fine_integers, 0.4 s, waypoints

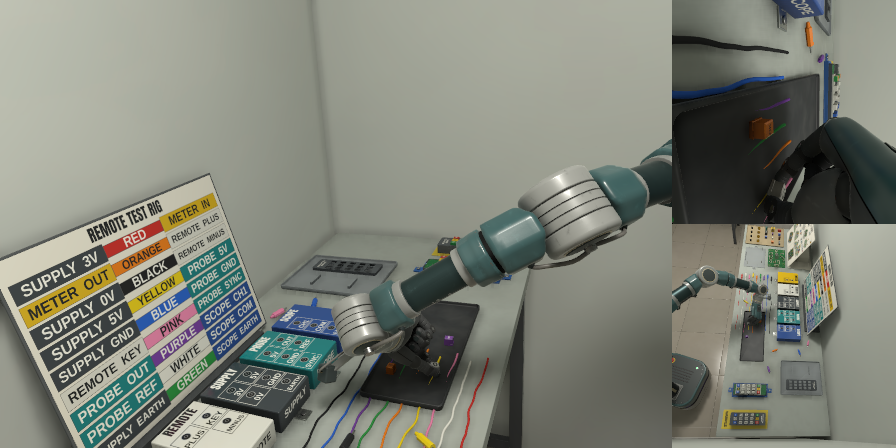R 378 -504 18, -47 49 -73, -72 -69 0, 5, tips 16 32 124, 16 61 126, 7 44 65, -10 42 58, -22 41 52. Base. Camera 1067 -65 561, -70 -64 -32, -65 76 -10
37814,-50359,1788,-24668,10613,9718,510,1584,3238,12421,1574,6067,12566,692,4429,6468,-990,4192,5827,-2159,4071,5242,0,0,0

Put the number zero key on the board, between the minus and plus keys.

37809,-50342,1754,-24673,10617,9731,1421,1575,2526,12406,1471,6630,12562,694,4476,6736,-990,4141,6074,-2125,4066,5412,7,-13,0
